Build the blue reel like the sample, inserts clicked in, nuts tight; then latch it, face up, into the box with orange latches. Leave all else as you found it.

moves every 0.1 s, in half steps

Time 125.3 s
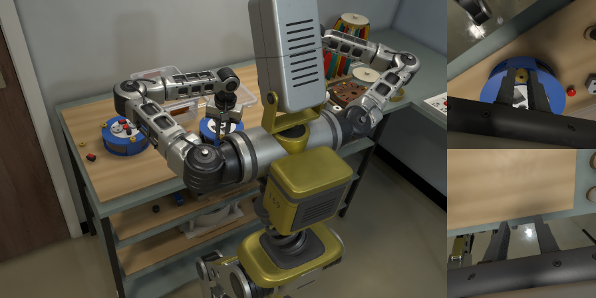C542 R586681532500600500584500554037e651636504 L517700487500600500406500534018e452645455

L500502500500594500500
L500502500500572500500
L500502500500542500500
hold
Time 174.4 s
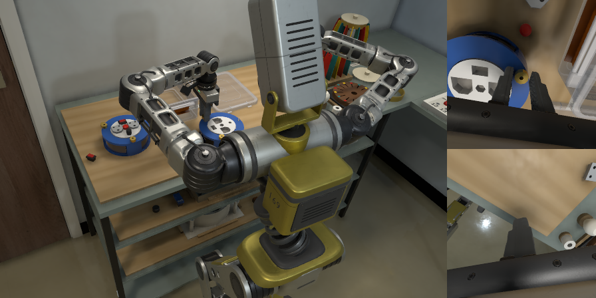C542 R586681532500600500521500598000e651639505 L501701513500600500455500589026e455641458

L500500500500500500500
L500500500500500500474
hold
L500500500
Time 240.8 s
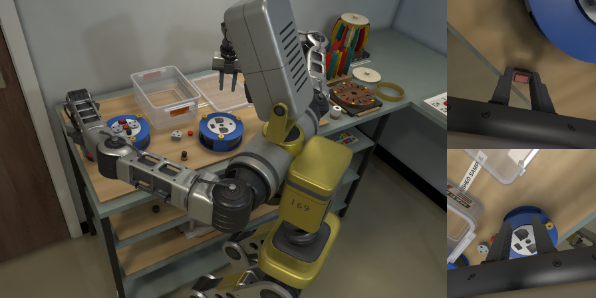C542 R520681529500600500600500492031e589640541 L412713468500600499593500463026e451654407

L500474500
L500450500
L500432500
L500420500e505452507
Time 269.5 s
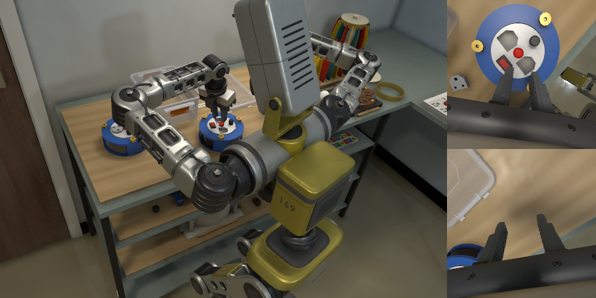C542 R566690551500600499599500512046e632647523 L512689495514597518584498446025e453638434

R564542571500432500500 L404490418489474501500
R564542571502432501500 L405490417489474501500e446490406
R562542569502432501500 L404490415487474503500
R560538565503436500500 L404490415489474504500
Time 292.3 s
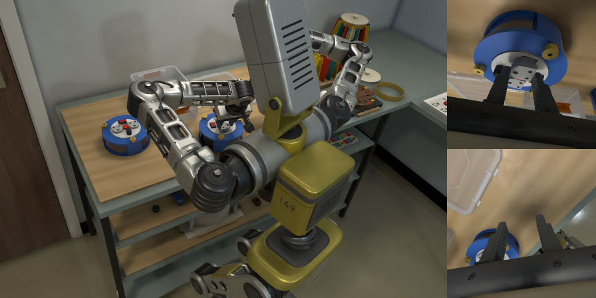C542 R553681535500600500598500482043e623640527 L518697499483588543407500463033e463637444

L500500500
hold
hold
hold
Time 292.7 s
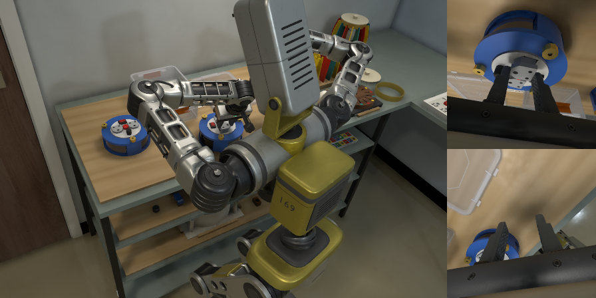C542 R553681535500600500598500482043e623641527 L518697499482588543407499463033e464637444

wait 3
L499504502
L499506502500502500500
L499510502
L499514502500500500500
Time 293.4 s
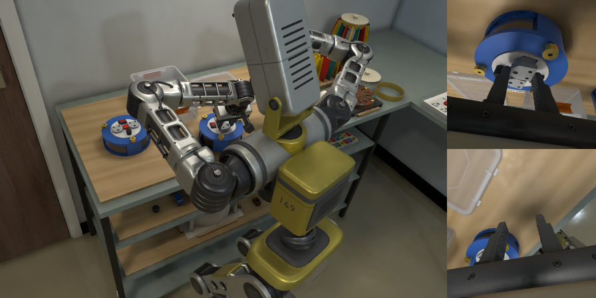C542 R553681535500600500598500482043e623640527 L518697499483588544407500464033e463637444

L499500502
hold
hold
hold
hold
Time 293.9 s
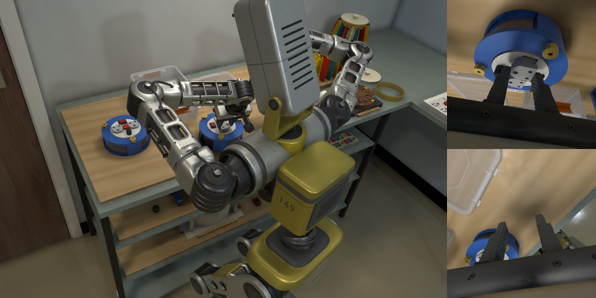C542 R553681536500600500598500482043e623641527 L518697499483588544407500464033e463637444

hold
L497498500500504500500
L497494500500508500500
L497494500500510500500
L498496499500512500500
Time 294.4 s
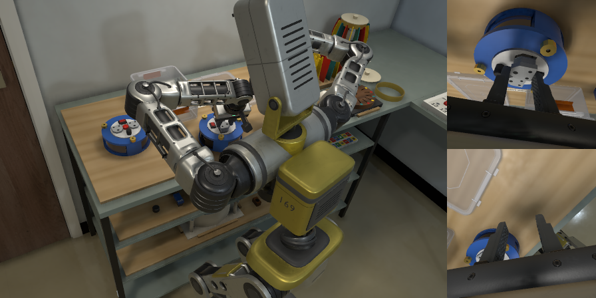C542 R553681536500600500598500482043e623641527 L518696499485588544405500468033e462637443

L498498499501510498500
L498500499
L500500500500500500500
hold
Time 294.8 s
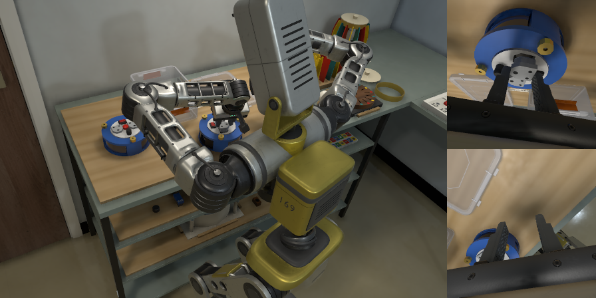C542 R553681536500600500598500482043e623641527 L517696499487588545404500472033e461637442

L500500500
L500506500
L500510500
L502512501
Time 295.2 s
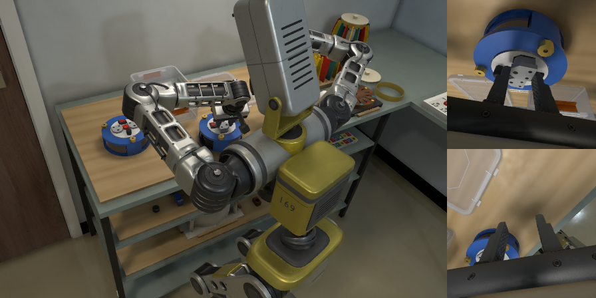C542 R553681536500600500598500482043e623641527 L517697499487588545404500472033e461638442

L502512501
L500512500
L498512499
L500512500
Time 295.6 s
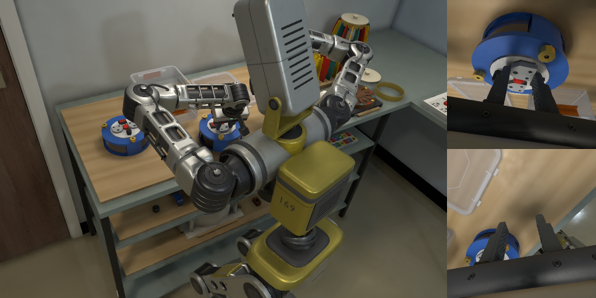C542 R553681536500600500598500482043e623641527 L518699499487588545404500472033e461639443

L500510500
hold
L500500500500500500500
hold
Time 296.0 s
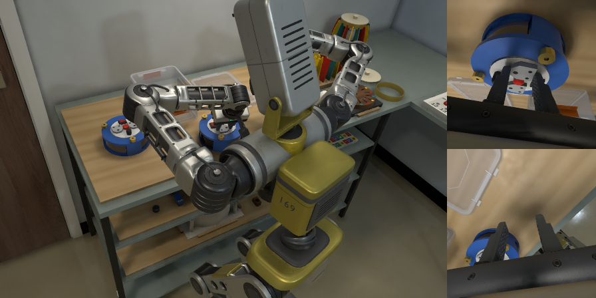C542 R553681535500600500598500482043e623641527 L518699499487588546404500472033e461639443

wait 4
L500502500
L500504500
L500506500
L500510500
L500512500
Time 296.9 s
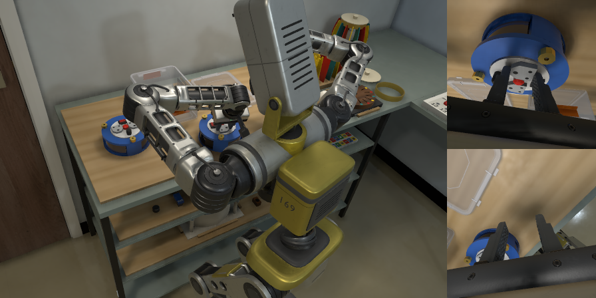C542 R553681535500600500598500482043e623640527 L518700499487588546404500472033e461639443

L500514500
L500518500
hold
L500516500496500499500
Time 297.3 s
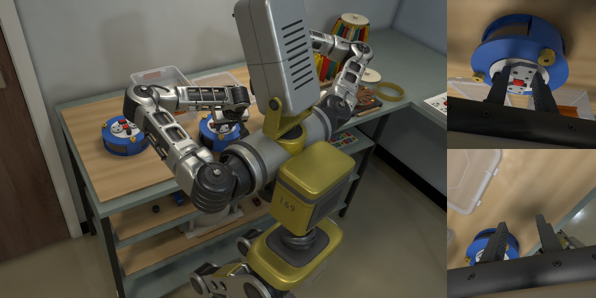C542 R553681535500600500598500482043e623640527 L518700499486587547404500472033e461640443

hold
hold
L499512502
L499508502
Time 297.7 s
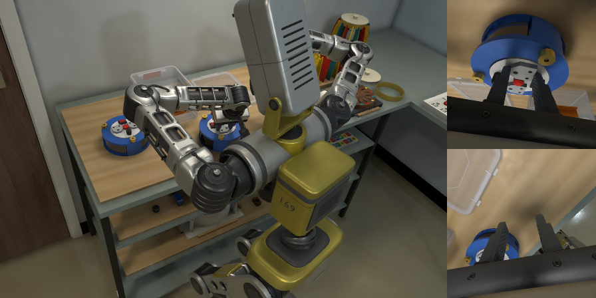C542 R553681535500600500598500482043e623641527 L518700499486588546404500472033e461640443

L500504500
L500502500
L500500500
hold
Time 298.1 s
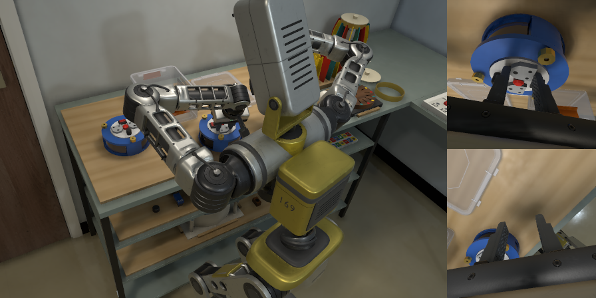C542 R553681536500600500598500482043e623641527 L518700499487588545404500472033e461640443

hold
L500502500500500500510
L500502500500500500509
L500500500
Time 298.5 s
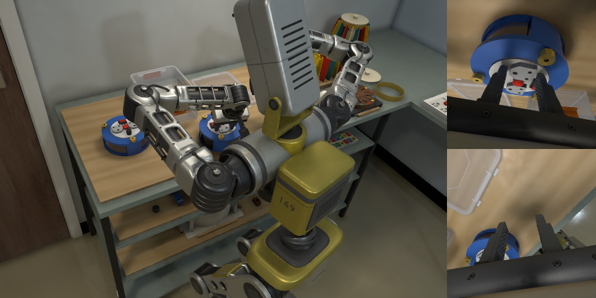C542 R553681536500600500598500482043e623641527 L518700499487588545404500472042e461640443

hold
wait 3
L500484500500500500540
L500470500500496497540
L499460504496476486540
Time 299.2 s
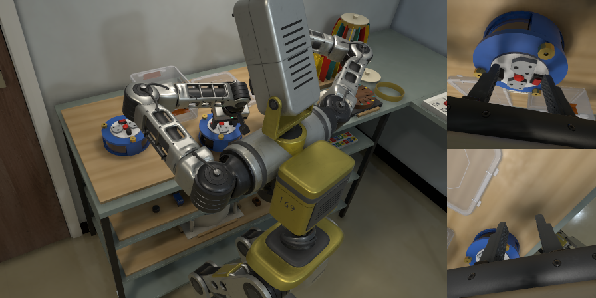C542 R553681536500600500598500482043e623640527 L518697499487588545404500471079e461638442

L499460507490454474524
L498470509489442470500
L498484509486438470500
L498494509486436473500
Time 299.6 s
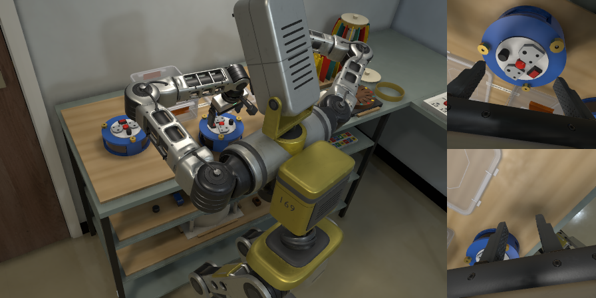C542 R553681536500600500598500482043e623641527 L517690501491595531429516431103e463639444

L498496509485434474500
L498498509485434477500
L496500507484434479500e514504511
L499500507484432482500e517498511
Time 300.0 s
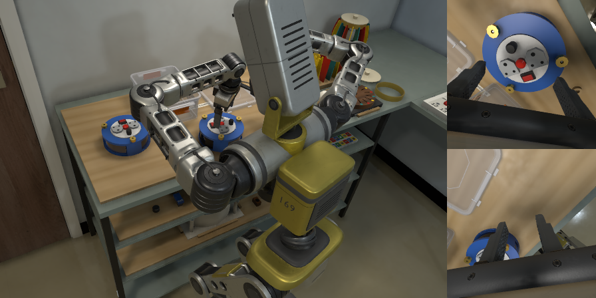C542 R553681536500600500598500482043e623640527 L517690502495598518467515407103e465640446

L498500509483432486500
L498506509482434488500
L498510506482438490500
L499518504487456494500
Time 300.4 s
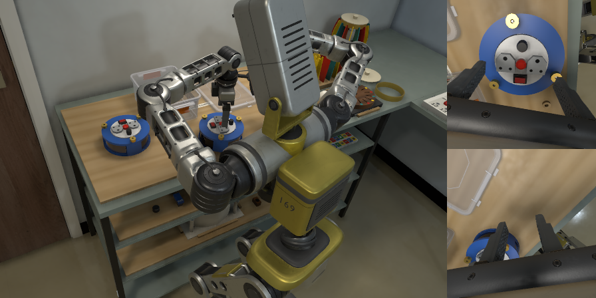C542 R553681536500600500598500482043e623641527 L516691504499600503516503401103e469642449

L499524504494476498500
L499518502498490499500
hold
hold
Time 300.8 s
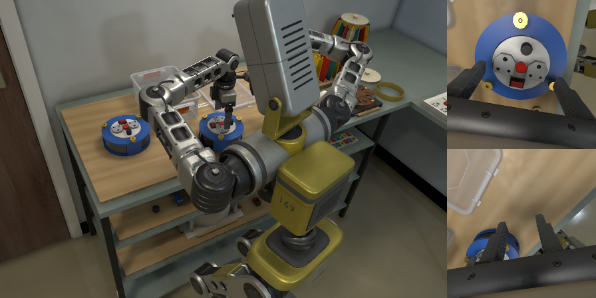C542 R553681536500600500598500482043e623641527 L516694504501600500527500404103e469644450

hold
L499514502
L499528502
L500534500
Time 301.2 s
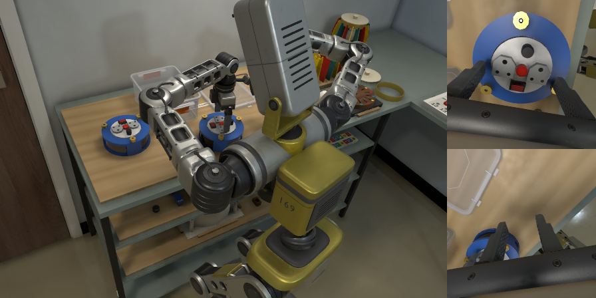C542 R553681536500600500598500482043e623641527 L516698505500600500527500404103e469645450

L500530500
L500518500
L500506500
hold
hold
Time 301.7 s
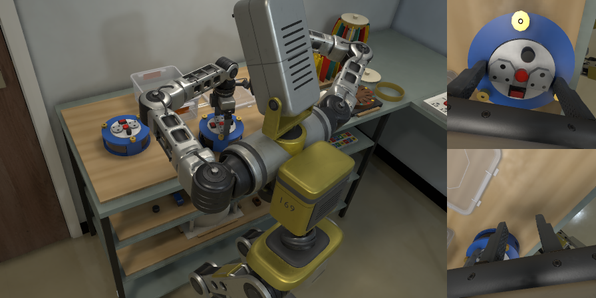C542 R553681536500600500598500482043e623641527 L516701505500600500527500404103e469648450

L500500500500500500460
L500500500500500500460
L500500500500500500460
L500500500500500500460
L500500500500500500460
L500500500500500500460
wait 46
L500490500
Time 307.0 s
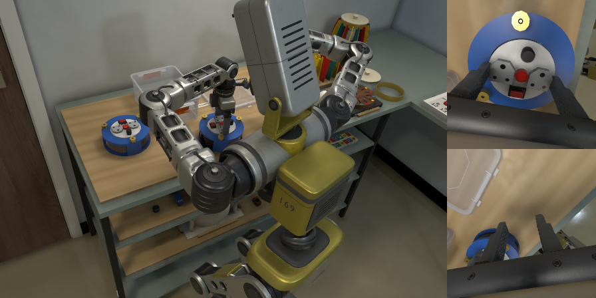C542 R553681536500600500598500482043e623641527 L516701505500600500527500404090e469648450

L500480500
L500472500
L502470501
L502480501
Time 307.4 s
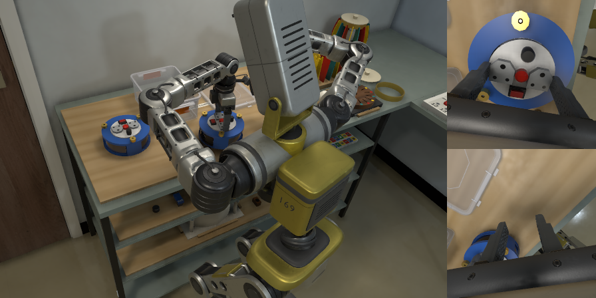C542 R553681536500600500598500482043e623641527 L516697505500600500527500404090e469646450

hold
hold
hold
B500500498
B500500488
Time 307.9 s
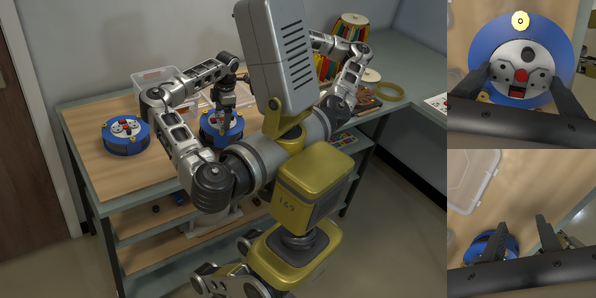C542 R553681536500600500598500481043e623641527 L517696505500600500527500404090e469645450

B500500472
R503500500 B500500456
L503496500 B500500443
R503500500 B500500435
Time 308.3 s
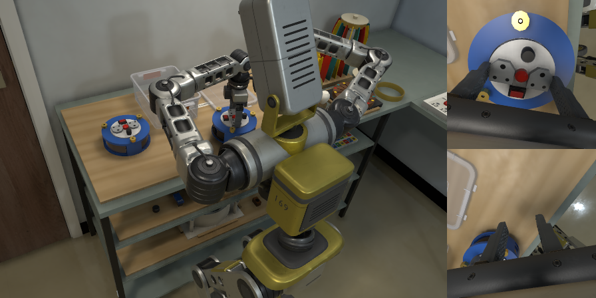C542 R570681535500600500595500468043e636641519 L530696510500600500513500401090e474645460

B500500431
B500500431
B500500435
B500500444
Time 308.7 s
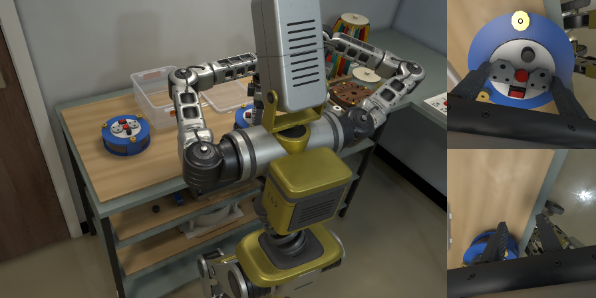C542 R594681530500600500586500450043e656641501 L549696513500600500493500400090e485645476

B500500457
B500500473
B500500489
R497500500 L497496500
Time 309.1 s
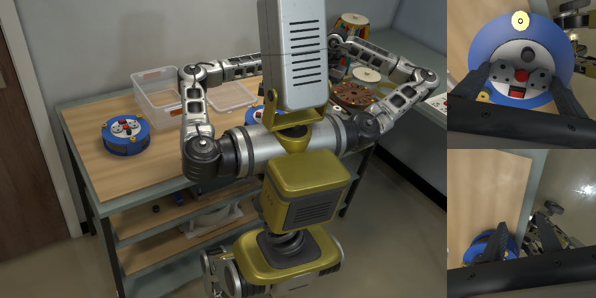C542 R602681527500600500583500444043e663641491 L556696514500600500486500401090e491645483

hold
hold
hold
L500500500
hold
